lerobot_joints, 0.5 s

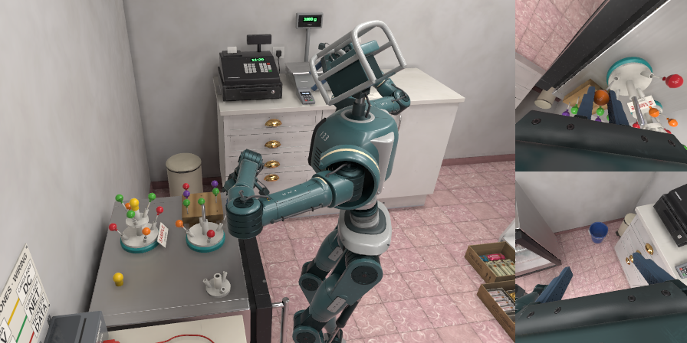R joints 101 134 -59 114 -73 87 -33, 202 -577 348, 66 -9 -75, 18 -94 27, 110. L joints 89 44 -94 128 -112 77 -126, 405 105 126, 33 -14 -93, 53 84 6, 24. Torso joints 449. Base. Camera 111 1180 943, 16 -84 -53, -98 -20 1
{"right_j1.pos": 100.6, "right_j2.pos": 133.8, "right_j3.pos": -59.2, "right_j4.pos": 114.0, "right_j5.pos": -73.2, "right_j6.pos": 86.9, "right_j7.pos": -32.5, "right_grip.pos": 100, "left_j1.pos": 88.9, "left_j2.pos": 44.2, "left_j3.pos": -93.9, "left_j4.pos": 128.4, "left_j5.pos": -112.4, "left_j6.pos": 76.8, "left_j7.pos": -125.8, "left_grip.pos": 21, "t1.pos": 448.6, "forward.pos": 0.0, "left.pos": 0.0, "turn_left.pos": 0.0}

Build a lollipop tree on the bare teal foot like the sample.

{"right_j1.pos": 100.6, "right_j2.pos": 133.8, "right_j3.pos": -59.2, "right_j4.pos": 114.0, "right_j5.pos": -73.2, "right_j6.pos": 86.9, "right_j7.pos": -32.6, "right_grip.pos": 100, "left_j1.pos": 86.5, "left_j2.pos": 45.1, "left_j3.pos": -95.5, "left_j4.pos": 126.4, "left_j5.pos": -115.3, "left_j6.pos": 74.3, "left_j7.pos": -127.8, "left_grip.pos": 15, "t1.pos": 448.6, "forward.pos": -0.2, "left.pos": 0.1, "turn_left.pos": 0.0}
